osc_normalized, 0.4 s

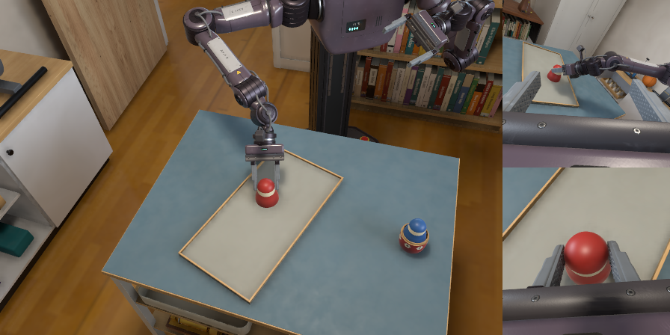R 529 -450 66, 72 -20 -67, -26 -96 0, 51. L 365 -6 330, 28 -96 -7, -87 -28 41, 110. Base. Camera 1288 -590 1071, -64 9 -76, 23 97 -8

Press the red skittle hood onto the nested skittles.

[0.126, 0.166, 0.155, 0.002, 0.000, 0.015, 0.28, 0.000, 0.000, 0.000, 0.000, 0.000, 0.000, -1.00, 0.000, 0.000, 0.000]
